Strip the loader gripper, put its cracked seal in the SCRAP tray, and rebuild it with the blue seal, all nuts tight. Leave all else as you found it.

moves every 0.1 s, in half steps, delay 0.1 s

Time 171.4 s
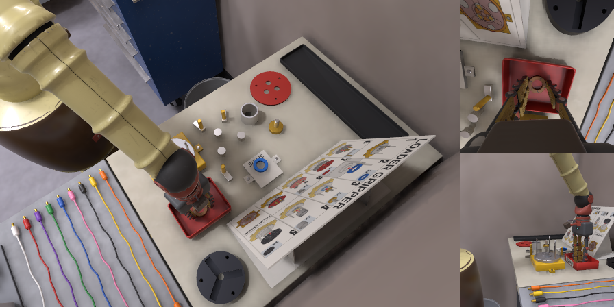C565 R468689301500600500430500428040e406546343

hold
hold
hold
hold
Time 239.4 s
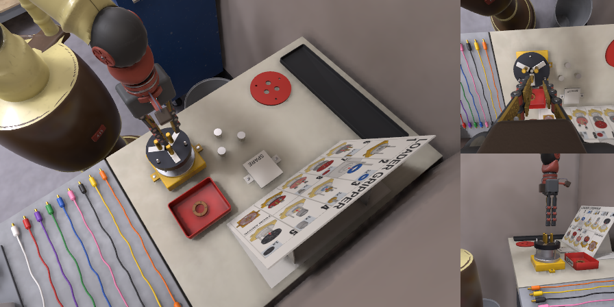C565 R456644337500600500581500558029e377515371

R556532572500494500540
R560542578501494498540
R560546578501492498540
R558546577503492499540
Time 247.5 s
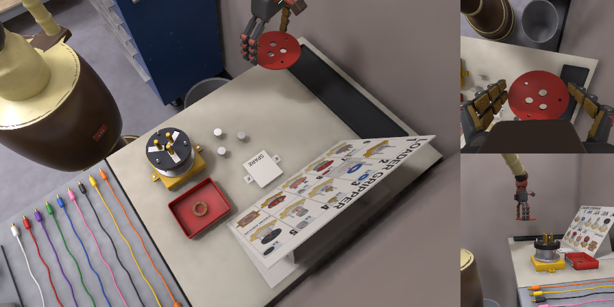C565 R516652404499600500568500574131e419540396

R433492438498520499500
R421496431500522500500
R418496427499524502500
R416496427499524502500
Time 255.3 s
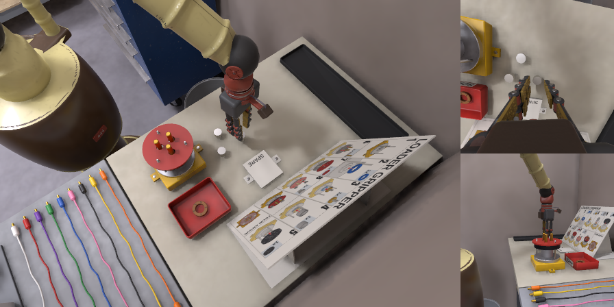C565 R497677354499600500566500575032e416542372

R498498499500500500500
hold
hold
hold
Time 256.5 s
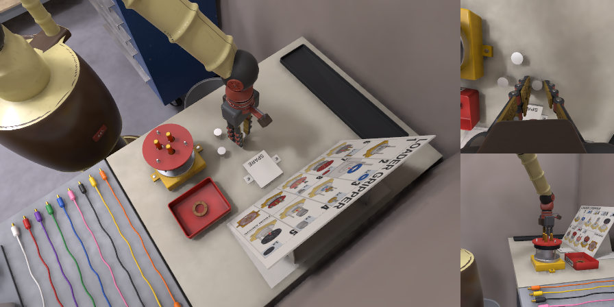C565 R498687354500600500566500575032e420547371

hold
R498498499500500500468
hold
R496496498
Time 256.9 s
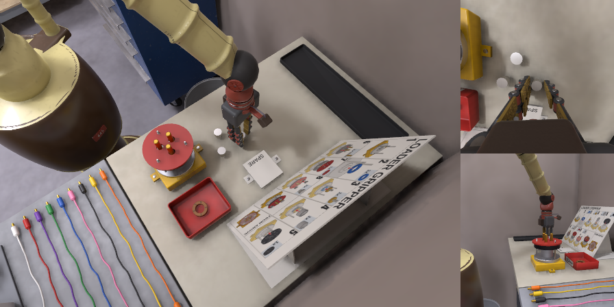C565 R498687354500600500566500575032e420548371

hold
hold
hold
hold
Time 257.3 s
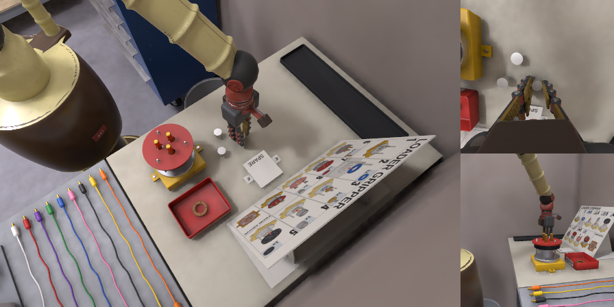C565 R498687354500600500566500575023e420548371

hold
hold
hold
hold
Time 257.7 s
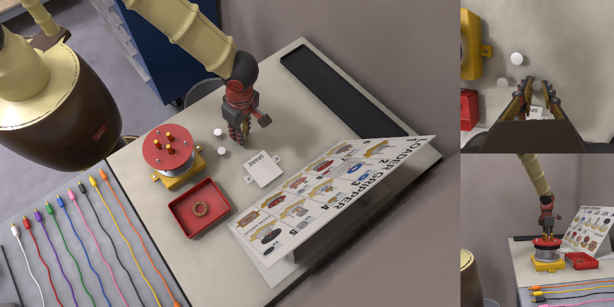C565 R498687354500600500566500575022e420548371

hold
R498470499
R496440498500502500500
R494408498
R485398494500504500500
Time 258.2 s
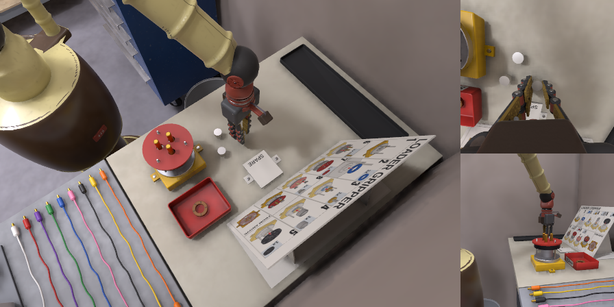C565 R498681354500600500567500574022e418544371

R473398486500506500500
R459408478502506501500
R440424467502506501500
R427438457499506502500
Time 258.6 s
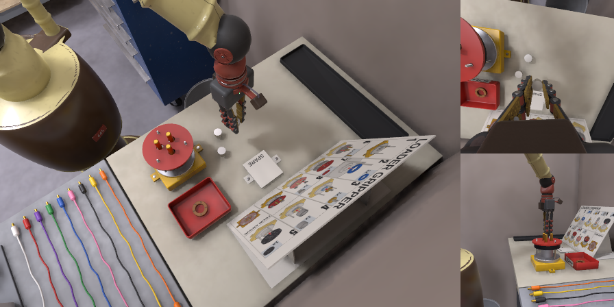C565 R493662352501600500569500572022e408533372

R414452452499504502500
R409460449499504502500
R407464449501506503500
R407464449501506503500
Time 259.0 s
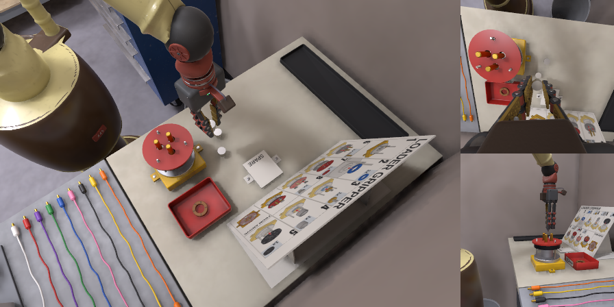C565 R477651342501600500572499570022e393523370

R408466447499506502500
R407470449499506502500
R414482452
R425496457499504502500
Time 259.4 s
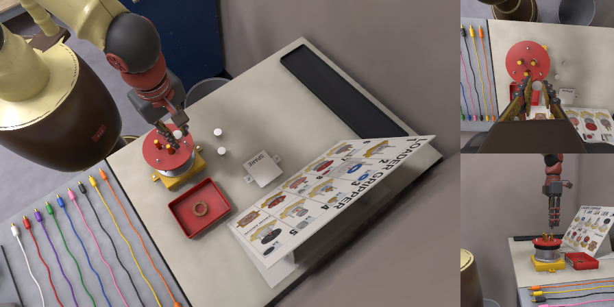C565 R458645332501600500575499566022e379517370

R443518466
R460536476499504502500
R477542488
R489538495
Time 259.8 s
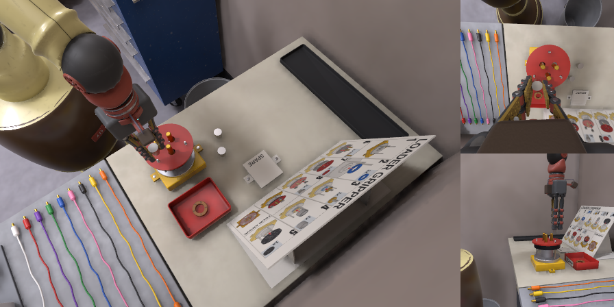C565 R446648325500600501577499564022e374516368

R496526500
R497518501
R497508501
hold
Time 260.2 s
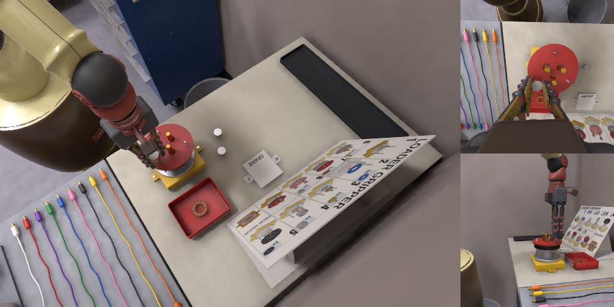C565 R445655325500600500577500564022e376518366

hold
hold
R498506499
R498514499500508500500
R496512498500548500500
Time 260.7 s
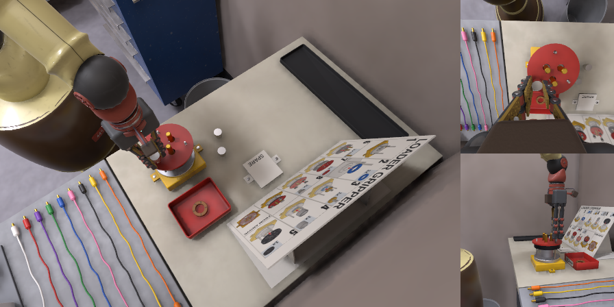C565 R445657325500600500577500564022e377518366

R497502501501592498500
R497502501501616498500
R497502501501622498500
R497502501501622498500
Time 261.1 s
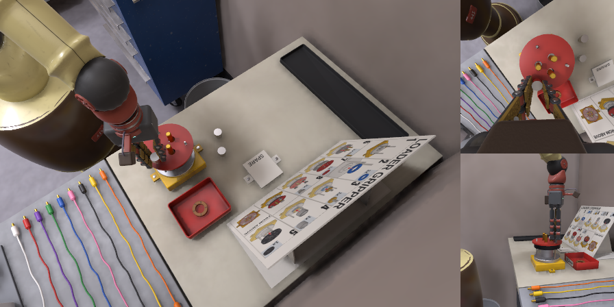C565 R445657325500600500600500504022e377518365

R497502501501622498500
R499502502501622498500
R499502502501622498500
R499502502501622498500
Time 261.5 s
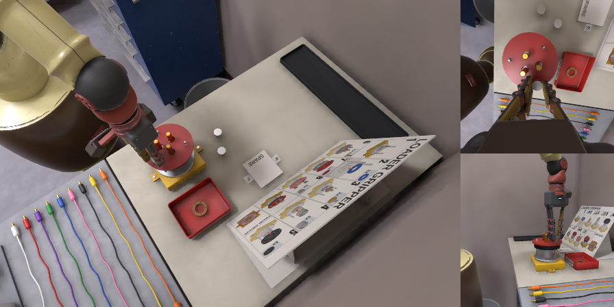C565 R444657325499600500567501426022e378518365

R499502502501622498500
R499502502499622497500
R502502501499622497500
R502502501500622496500
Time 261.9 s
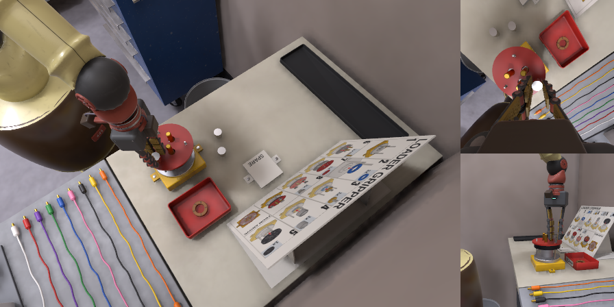C565 R444657325499600500487500401022e378518365

R502502501500622496500
R502502501499622497500
R503502499501622498500
R501502498501620498500
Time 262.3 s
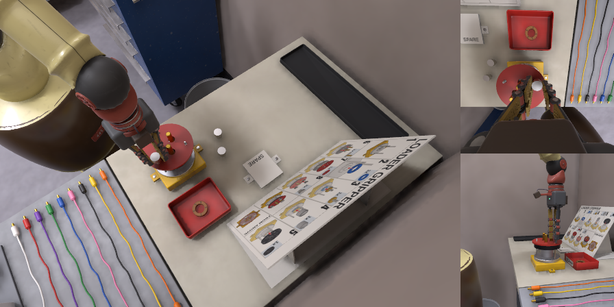C565 R444657325499600500416499446022e378519365

R501502498499620497500
R501502498499622497500
R501502498499622497500
R501502498499622497500
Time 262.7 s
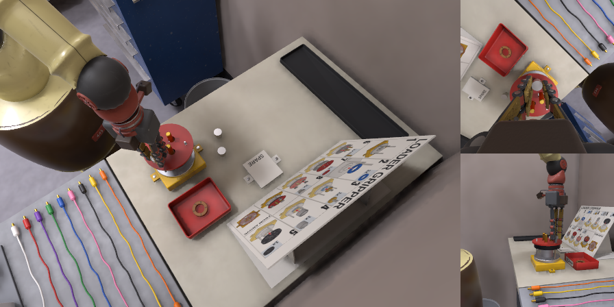C565 R445657325499600500404499529022e378519365

R499502497499622497500
R499502497499622497500
R499502497499622497500
R499502497499622497500
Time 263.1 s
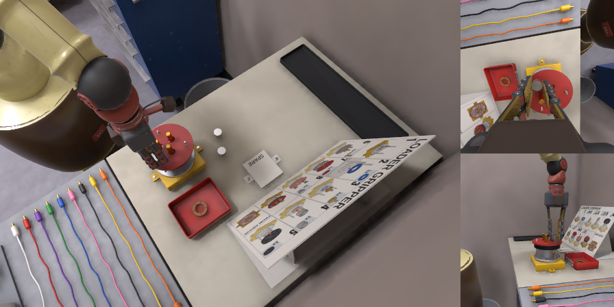C565 R445657325499600500461499592022e378519365

R499502497499614497500
R498502499499574497500
hold
R498502499
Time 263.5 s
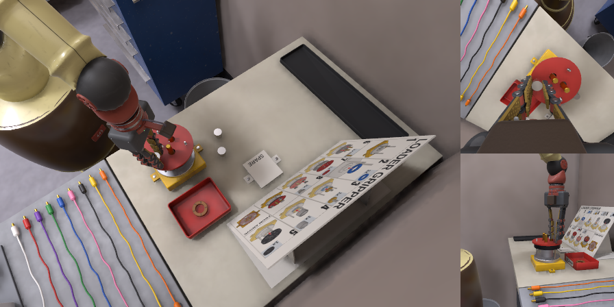C565 R445657325500600500524500597022e378519365

hold
R498502499500502500510
R498502499500502500507
hold
hold
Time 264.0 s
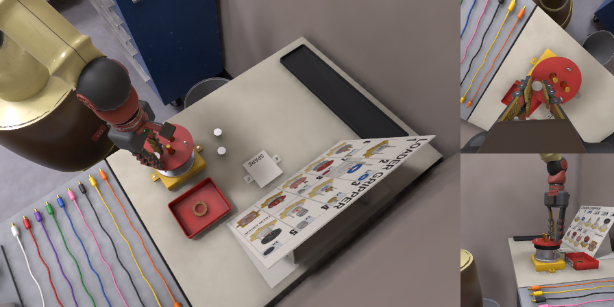C565 R445658325500600500525500597024e378519365

hold
hold
R496494500500492500500
R496494500500452500500
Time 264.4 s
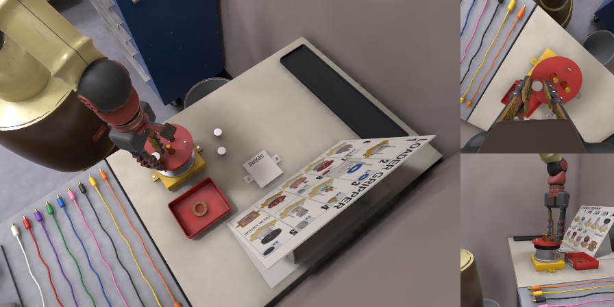C565 R445658325500600500525500597029e378519365

R496494498500410500500
R496494500500388500500
R497496501500382500500
R497498501500382500500
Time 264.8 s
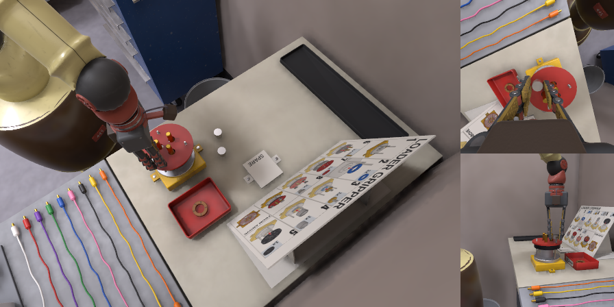C565 R445657325500600500463500593029e377518365

R498498499498382499500
R498496499498382499500
R498496499499382502500
R496498498499384502500
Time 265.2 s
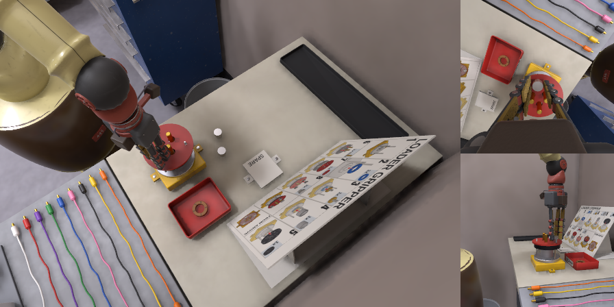C565 R445657325500600500405500533029e377518366

R498498499500384500500
R497496501500382500500
R497496501499382502500
R496498498499384502500
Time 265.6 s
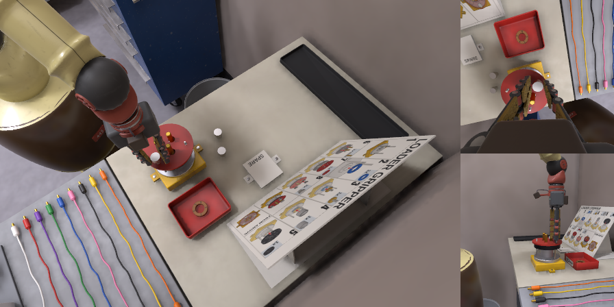C565 R445657325500600500413500451029e377518366

R498498499500384500500
R498496499500382500500
R498496499500382500500
R496498498500382500500
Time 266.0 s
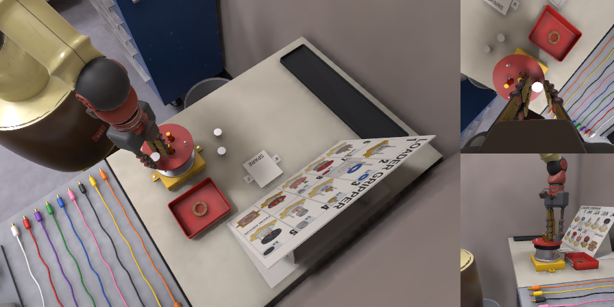C565 R445657325500600500479500402029e377518365

R496498500500382500500
R497498501498384499500
R498496499498384499500
R498496499497382501500
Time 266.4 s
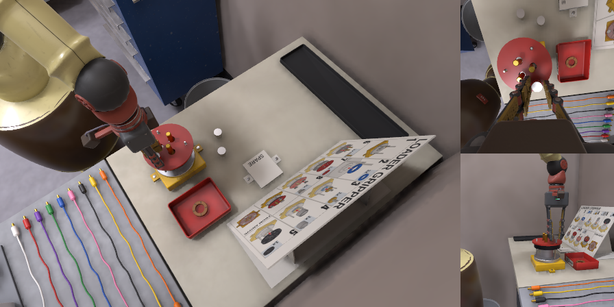C565 R445657325500600500559500419029e377518365

R498496499499390502470
R497498501500430500500
R497498501500472500500
hold
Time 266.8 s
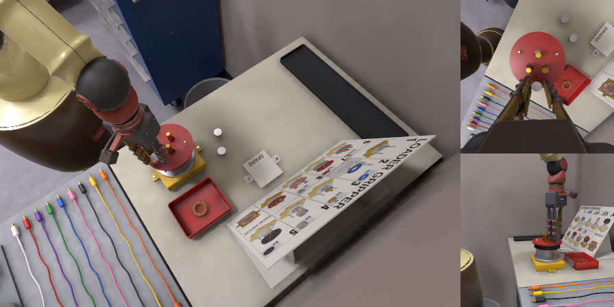C565 R445657325500600500595500470029e377518365

hold
R498496499
hold
hold
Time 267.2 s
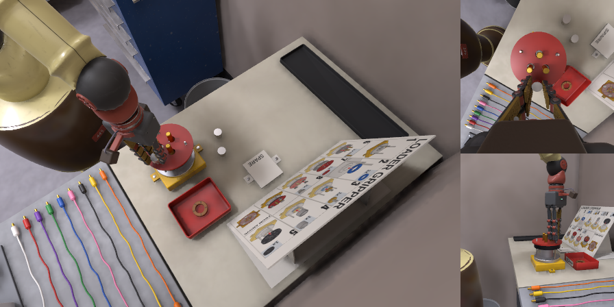C565 R445657325500600500596500470023e377518365

R498496499501508498500
R498496499501548498500
R498496499501590498500
R498496499501612498500
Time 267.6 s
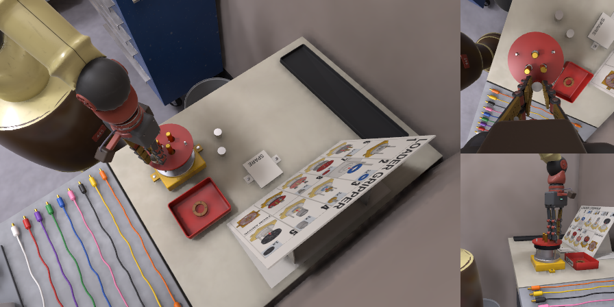C565 R445657325500600500586500450022e377518365

R498496499501616498500
R498496499501618498500
R498496499501618498500
R498496499501618498500
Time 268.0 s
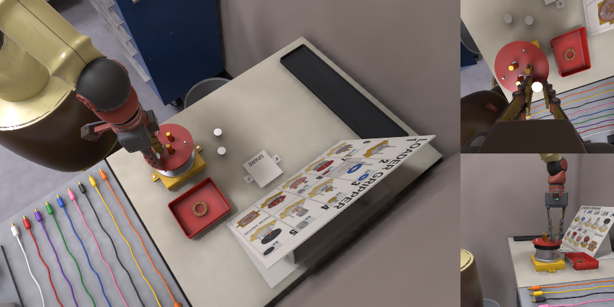C565 R445657325499600500520500402022e378518365

R498496499499618497500
R498496499499618497500
R498496499499618497500
R500496500501616498500
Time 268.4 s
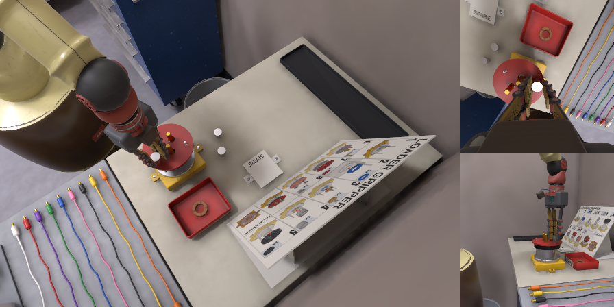C565 R445658325500600500440500420022e378518365

R500496500501616498500
R500496500501618498500
R500496500499618497500
R500496500499618497500
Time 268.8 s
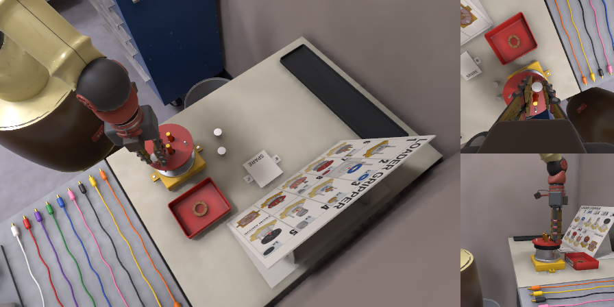C565 R444658325499600500400499492022e378519365

R500496500499618497500
R500496500499618497500
R500496500499616497500
R500496500499616497500
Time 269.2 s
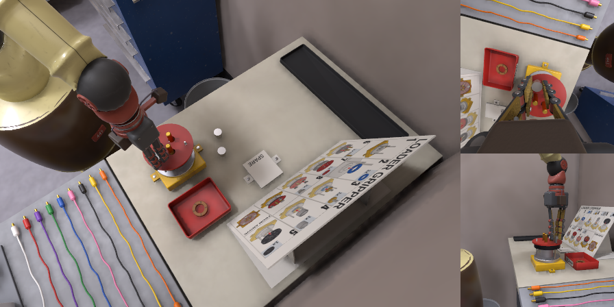C565 R444658325499600500428499570022e378519365

R500496500499618497500
R500496500499618497500
R501496498499610497500
R501496498499570497500
